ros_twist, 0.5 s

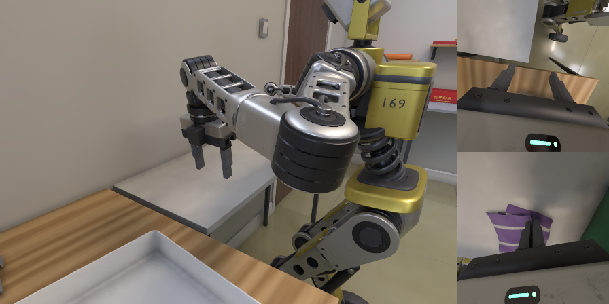R 461 -295 28, -5 13 -99, 32 -94 -14, 3. L 223 369 159, 0 -17 -98, -100 1 -1, 70. Base. Camera -150 805 413, 57 -75 -35, -79 -61 1

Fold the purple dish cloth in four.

right_twist: {linear: {x: 0.004, y: -0.023, z: 0.004}, angular: {x: 0.03, y: 0.00, z: -0.24}}
right_gripper: {position: 0.000}
left_twist: {linear: {x: 0.000, y: 0.000, z: 0.000}, angular: {x: 0.00, y: 0.00, z: 0.00}}
left_gripper: {position: 0.070}
cmd_vel: {linear: {x: 0.000, y: 0.000}, angular: {z: 0.000}}
